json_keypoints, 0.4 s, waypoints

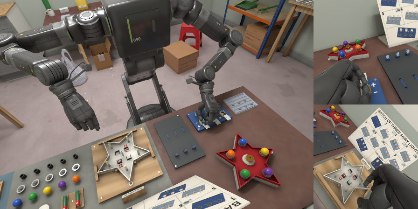R 397 -329 952, 0 0 -100, 94 34 0, 17, tips 15 24 124, 15 69 125, 7 43 74, -10 40 66, -21 39 60. L 473 108 803, 21 -43 -88, -98 -12 -17, 0, tips 17 -38 106, 19 -54 108, 7 -43 69, -10 -41 62, -21 -40 55. Base. Camera 817 -205 1420, -65 20 -74, 37 93 -8
{"right": {"points": [397.2, -329.2, 1072.0, 379.6, -335.2, 952.0, 414.1, -322.6, 951.9], "thumb": [15.1, 24.5, 124.4], "index": [15.5, 69.0, 125.4], "middle": [6.7, 43.3, 73.6], "ring": [-9.5, 40.0, 66.3], "little": [-21.5, 39.0, 59.5]}, "left": {"points": [448.5, 159.2, 908.2, 463.7, 106.9, 800.8, 483.3, 109.2, 804.3], "thumb": [17.3, -38.0, 106.3], "index": [18.7, -54.3, 108.2], "middle": [6.6, -43.2, 69.0], "ring": [-9.8, -40.8, 61.5], "little": [-20.9, -40.0, 55.5]}, "base": [0.0, 0.0, 0.000]}

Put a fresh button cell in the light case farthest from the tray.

{"right": {"points": [397.5, -328.9, 1072.0, 379.8, -334.9, 952.1, 414.3, -322.3, 952.0], "thumb": [15.3, 24.8, 124.4], "index": [15.4, 68.9, 125.3], "middle": [6.7, 43.4, 73.8], "ring": [-9.6, 40.0, 66.5], "little": [-21.3, 39.1, 59.5]}, "left": {"points": [449.5, 162.0, 914.4, 464.5, 109.8, 806.9, 484.5, 112.2, 810.4], "thumb": [17.3, -36.5, 106.3], "index": [18.7, -55.8, 108.2], "middle": [6.5, -43.2, 68.8], "ring": [-10.0, -40.1, 61.9], "little": [-20.5, -40.0, 55.4]}, "base": [0.1, -0.1, 0.000]}
